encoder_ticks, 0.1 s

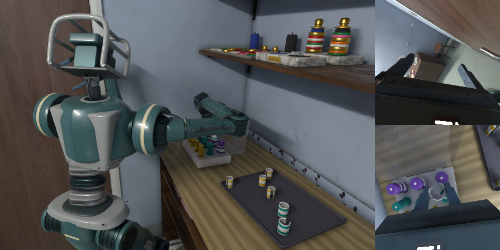R joints 85 55 -82 102 -117 98 97, 516 -341 162, 26 -34 -91, -80 -60 0, 37. L joints 67 -16 0 115 44 110 107, 243 329 451, -49 75 -44, 45 -22 -87, 110. Torso joints 346. Base. Camera -659 -573 667, 88 30 -36, 32 -95 1
3017,2678,1114,3209,718,3163,3151,37,2812,1870,2043,3357,2543,3302,3271,110,346,0,0,2048

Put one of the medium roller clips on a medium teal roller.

3021,2566,1113,3107,705,3168,3158,33,2812,1870,2044,3357,2543,3302,3271,110,346,0,0,2048
